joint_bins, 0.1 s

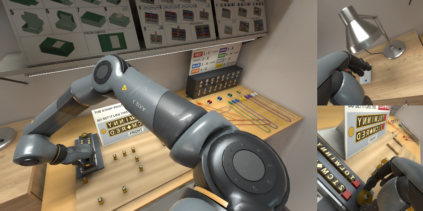R joints 99 31 -121 70 -77 87 -26, 544 -139 937, 0 -1 -100, -24 -97 1, 11, tips 15 28 123, 25 64 125, 6 45 64, -13 42 57. L joints 64 65 -25 116 69 -102 52, 569 209 1302, 0 0 -100, -100 0 0, 96, tips 17 13 122, 29 -106 123, 6 -107 125, -18 -107 121. Torso joints 725. Base. Head -51 38. Camera 105 -67 1493, 50 -62 -61, -78 -63 0

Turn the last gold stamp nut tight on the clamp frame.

119 126 132 110 145 138 152 0 128 128 128 128 128 128 128 128 128 128 128 128 128 128 128 128 128 128 128 255 128 128 128 128 128 128 128 128 128 128 128 128 128 128 128 128 128 128
